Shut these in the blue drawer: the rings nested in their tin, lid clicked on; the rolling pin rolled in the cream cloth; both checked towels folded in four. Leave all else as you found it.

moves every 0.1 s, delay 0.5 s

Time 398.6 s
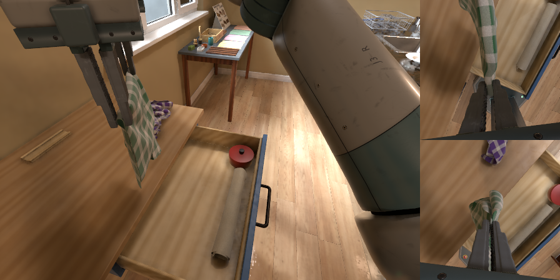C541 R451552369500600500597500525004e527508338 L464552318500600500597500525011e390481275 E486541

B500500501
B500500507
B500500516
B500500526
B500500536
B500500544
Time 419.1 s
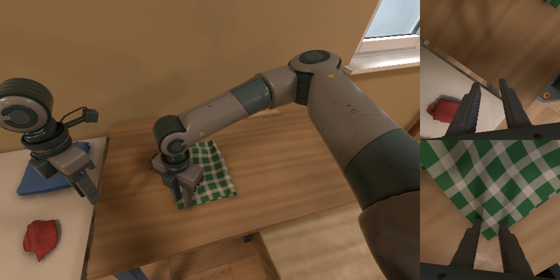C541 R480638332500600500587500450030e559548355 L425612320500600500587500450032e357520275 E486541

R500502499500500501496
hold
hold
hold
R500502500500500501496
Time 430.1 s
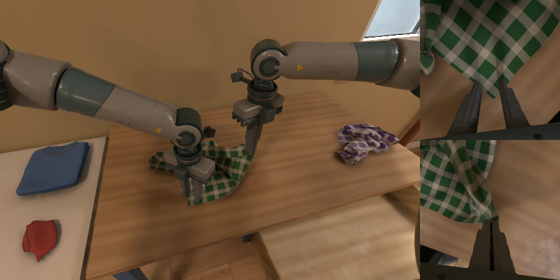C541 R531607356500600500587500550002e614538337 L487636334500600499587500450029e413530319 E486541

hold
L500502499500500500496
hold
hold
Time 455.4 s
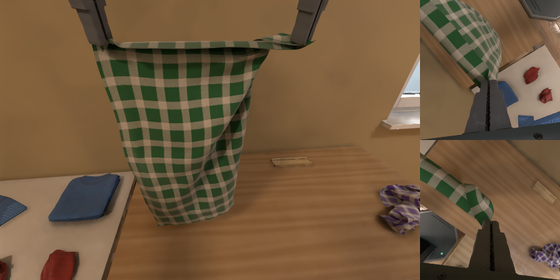C530 R538507340497597526586489550002e607478286 L461507332497597525462522410002e395477277 E494530

R502498499500526506500e496493491 L497497498
R502497499499526506500 L497497498
R503497499499526506500
R503498499499526506500 L496498498
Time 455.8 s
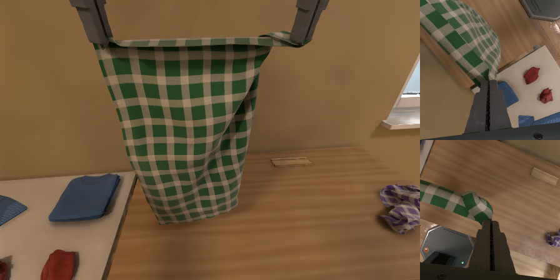C530 R537506340497597526597497525002e607476284 L461506332498597525462523410002e396477277 E494530

R503498500500526506500 L496498498
R503498500500526505500
R503498499500526505500 L497497498
R502497499499526506500e497498498
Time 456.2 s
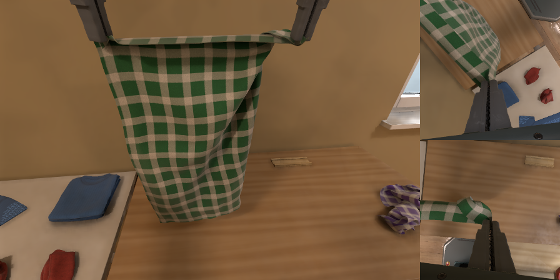C530 R537506340496597526600505498003e606474281 L461506332498597525462523410002e396477277 E494530

R502497499499526506500
R503497499499526506500 L497498499
R503498499499526505500 L497498499
R503498499500526505500e498498499
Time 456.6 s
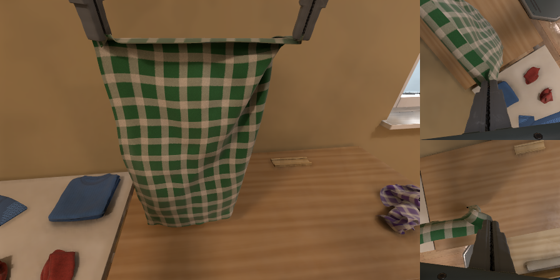C530 R538505340496597526596511473002e605473279 L461505332498597525462523410002e396477277 E494530

R503498499500526505500e500502505 L496498498
R503498499500525506500 L496498498
R504498500499525506500
R504498500499525505500 L496498498
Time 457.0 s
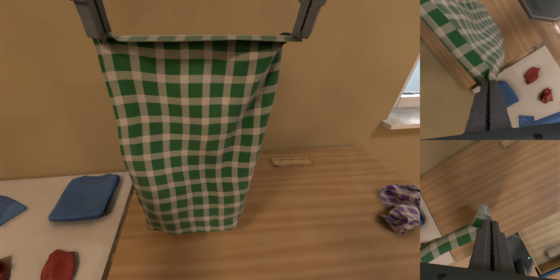C530 R537505340496597526581518445002e604472277 L461505332498597525462523410002e396477277 E494530

R504498499499525505500e497499501 L496497498
R504498499499523504500e499501505
R504498499499521504500e499502505
R504499500499518503500 L496498499
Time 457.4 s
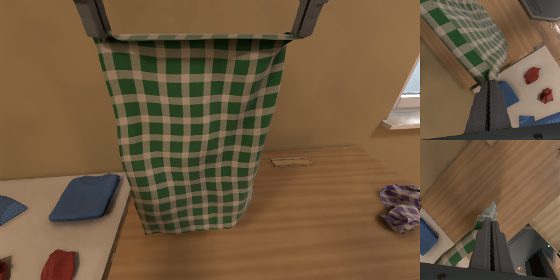C530 R537504340496596526564523427002e605472278 L461504332498597525462523410002e396477277 E494530

R503499500500516502500
R503499499500513501500
R503498499500510501500 L496498498
R503498499500507500500
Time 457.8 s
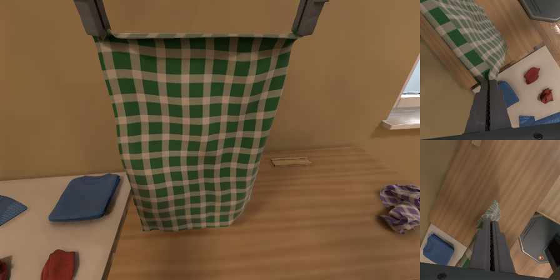C530 R538504340495596526541525412002e605472277 L461504331498597525462523410002e396477277 E494530

R503498499500505499500
hold
hold
hold
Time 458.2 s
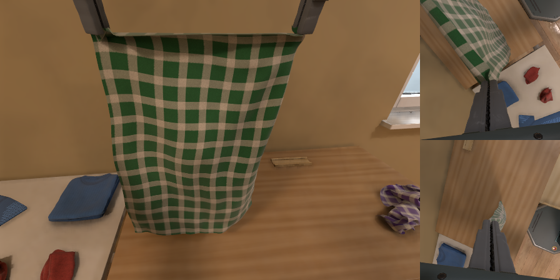C530 R538503340496597526523526406002e604471277 L461503331498597525462523410002e396477277 E494530

hold
hold
hold
hold
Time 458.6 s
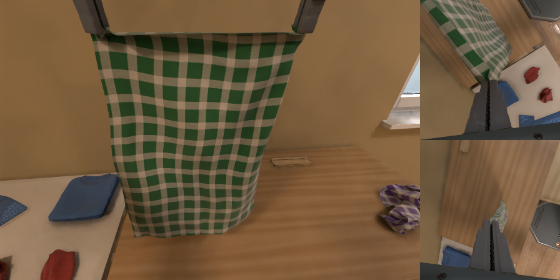C530 R538503340496597526519526405002e604471276 L461503332498597525462523410002e396477277 E494530

hold
hold
hold
hold
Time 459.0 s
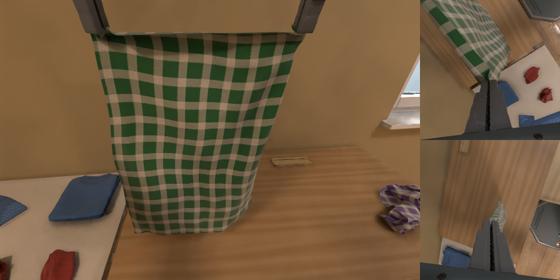C530 R538503340496597526519526405002e604471276 L461503332498597525462523410002e396477277 E494530

hold
hold
hold
hold
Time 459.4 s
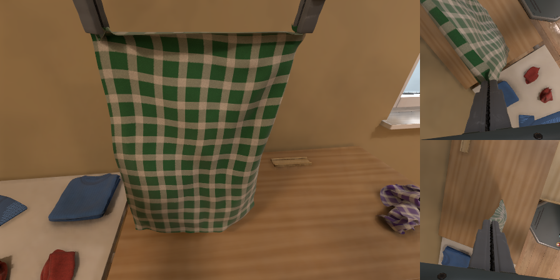C530 R538503340496597526519526405002e604471276 L461503332498597525462523410002e396477277 E494530

hold
hold
R504500498 L497499498
R504501497 L497500497
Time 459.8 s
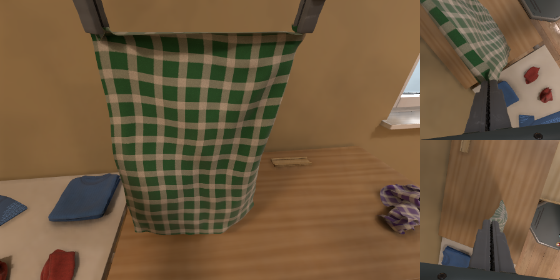C530 R538503340496597526519526405002e604471276 L461503332498597525462523410002e396477277 E494530

R504502495 L497501495
R503503493e505504504 L498503492
R503504491e507506506 L498504490
R504506489e509507506 L498506488
R504508486 L499507486
R504509483 L499509483
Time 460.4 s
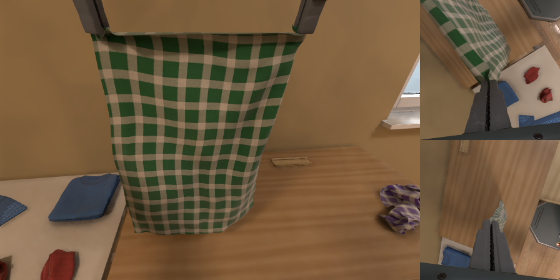C530 R538503340496597526519526405002e604471276 L461503331498597525462523410002e396477277 E494530

R504511480 L500510480
R504512478 L500512477500499501500
R504514476 L501514475e491499490
R504516474 L501516474e491499489
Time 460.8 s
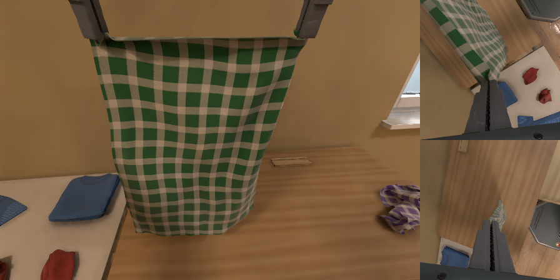C530 R538505336496596526519526405002e607473277 L461505328498597526462523410002e394477276 E494530

R504520474e516509498 L501519474
R504523476500499499500e517513504 L501523476
R504527484e515514509 L500527483
R503529493 L499529493
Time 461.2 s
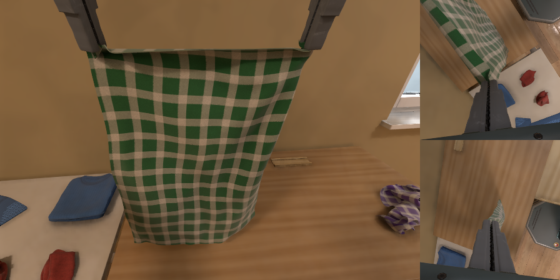C530 R539509330496596526519526405002e611474274 L462509322498597526462523410002e392477273 E494530

R501528505 L498528505
R499525516 L496525516
R498521524 L495521523
R498518528 L494518527
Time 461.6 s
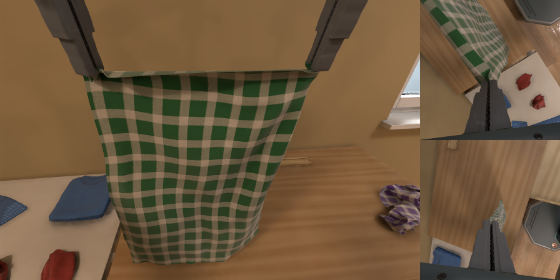C530 R539515324496596527519527406002e615476273 L463515315497597526463523410002e389477271 E494530

R498516529500499499500 L494516530e500510516
R498514530 L494514530
R498513530 L495513531
R498513531 L495513531
